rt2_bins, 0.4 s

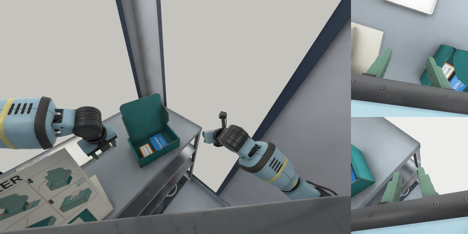R 484 -204 121, 71 9 -70, 12 -99 0, 32. L 415 264 143, 19 18 -97, 71 -71 1, 66. Base. Head -5 42. Camera 94 -7 599, 74 -6 -67, -9 -100 0

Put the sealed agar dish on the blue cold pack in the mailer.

0 128 128 128 128 128 128 180 179 176 127 129 128 182 101 128 128 128 128 128
